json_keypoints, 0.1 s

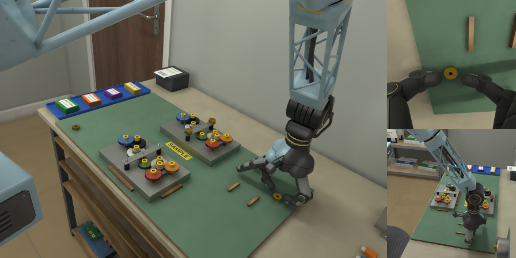R 698 -327 31, 1 1 -100, 31 95 1, 30, tips 0 -28 158, 30 125 157, 0 26 160, -30 125 157. Camera 47 -420 596, 72 44 -54, 57 -82 10
{"arm": {"points": [697.0, -327.3, 151.5, 690.0, -350.5, 31.3, 705.6, -302.7, 31.7], "thumb": [0.0, -28.0, 158.0], "index": [30.3, 124.9, 156.7], "middle": [0.0, 25.6, 160.2], "ring": [-30.3, 124.8, 156.8]}}

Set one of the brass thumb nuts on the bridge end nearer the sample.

{"arm": {"points": [697.0, -326.9, 149.3, 690.1, -350.0, 29.2, 705.6, -302.4, 29.5], "thumb": [0.0, -27.8, 158.1], "index": [30.3, 125.6, 156.5], "middle": [0.0, 26.0, 160.1], "ring": [-30.3, 124.8, 157.3]}}
